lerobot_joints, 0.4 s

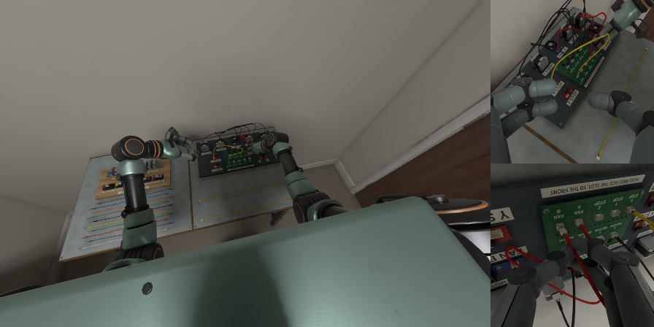R joints 18 1 69 26 -64 -97, 603 -153 73, 38 38 -84, -8 92 38, 0, tips 0 -5 147, 12 7 148, -12 3 148. L joints 12 3 105 43 -88 40, 550 102 268, 38 -64 -67, -86 -50 0, 29, tips 0 24 130, 12 -23 130, -12 -23 131. Torso joints 889. Base. Camera 120 -15 812, 50 -11 -86, -22 -98 0
{"right_j1.pos": 17.9, "right_j2.pos": 0.7, "right_j3.pos": 68.6, "right_j4.pos": 25.9, "right_j5.pos": -64.3, "right_j6.pos": -96.6, "right_grip.pos": 0, "right_thumb_x.pos": 0.0, "right_thumb_y.pos": -4.7, "right_thumb_z.pos": 146.8, "right_index_x.pos": 11.5, "right_index_y.pos": 7.1, "right_index_z.pos": 147.9, "right_middle_x.pos": -11.5, "right_middle_y.pos": 2.7, "right_middle_z.pos": 147.8, "left_j1.pos": 11.7, "left_j2.pos": 3.1, "left_j3.pos": 105.4, "left_j4.pos": 42.9, "left_j5.pos": -87.5, "left_j6.pos": 40.0, "left_grip.pos": 23, "left_thumb_x.pos": 0.0, "left_thumb_y.pos": 23.6, "left_thumb_z.pos": 129.5, "left_index_x.pos": 11.5, "left_index_y.pos": -22.8, "left_index_z.pos": 130.4, "left_middle_x.pos": -11.5, "left_middle_y.pos": -22.5, "left_middle_z.pos": 130.5, "t1.pos": 888.6, "forward.pos": 0.0, "left.pos": 0.0, "turn_left.pos": 0.0}

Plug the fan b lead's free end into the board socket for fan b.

{"right_j1.pos": 18.2, "right_j2.pos": 0.7, "right_j3.pos": 66.8, "right_j4.pos": 26.2, "right_j5.pos": -62.9, "right_j6.pos": -97.4, "right_grip.pos": 0, "right_thumb_x.pos": 0.0, "right_thumb_y.pos": 1.6, "right_thumb_z.pos": 144.0, "right_index_x.pos": 11.5, "right_index_y.pos": 1.3, "right_index_z.pos": 146.1, "right_middle_x.pos": -11.5, "right_middle_y.pos": -2.4, "right_middle_z.pos": 145.8, "left_j1.pos": 11.7, "left_j2.pos": 3.1, "left_j3.pos": 105.3, "left_j4.pos": 42.9, "left_j5.pos": -87.5, "left_j6.pos": 40.0, "left_grip.pos": 23, "left_thumb_x.pos": 0.0, "left_thumb_y.pos": 24.2, "left_thumb_z.pos": 129.4, "left_index_x.pos": 11.5, "left_index_y.pos": -23.1, "left_index_z.pos": 130.3, "left_middle_x.pos": -11.5, "left_middle_y.pos": -23.1, "left_middle_z.pos": 130.5, "t1.pos": 888.6, "forward.pos": 0.0, "left.pos": -0.1, "turn_left.pos": 0.0}
